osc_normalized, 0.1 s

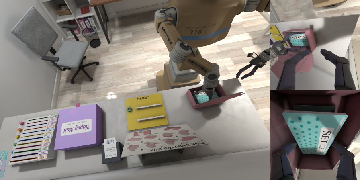R 461 -28 839, 1 26 -97, -100 -5 -2, 90, tips 0 -56 146, 0 51 147. L 411 175 950, 25 -50 -83, 9 87 -49, 31, tips 0 24 146, 0 -23 146. Base. Camera 789 -488 1767, -45 -5 -89, 13 98 -12

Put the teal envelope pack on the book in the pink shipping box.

[0.000, 0.000, 0.000, 0.000, 0.000, 0.000, -0.50, 0.000, -0.015, 0.000, 0.000, 0.013, 0.000, 0.000, 0.000, 0.000, 0.000, 0.000, 0.000, 0.51, 0.000, 0.000, 0.000, 0.000, 0.000, 0.000, 0.000, 0.000, 0.000]
